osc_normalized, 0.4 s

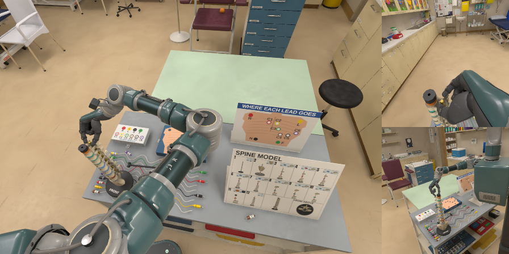R 461 -3 376, -57 36 -74, 53 85 0, 8, tips 16 30 124, 15 64 126, 6 43 73, -10 41 65, -22 40 59. Base. Camera 20 -324 969, 57 -8 -82, -20 -98 -5

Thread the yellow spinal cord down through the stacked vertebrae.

[0.027, -0.020, 0.090, 0.000, 0.000, 0.000, 0.80, 0.000, 0.000, 0.000, 0.000, 0.000, 0.000, 0.000, 0.000, 0.000, 0.000, 0.001, 0.006, 0.005, -0.007, 0.004, 0.000, 0.000, 0.000]
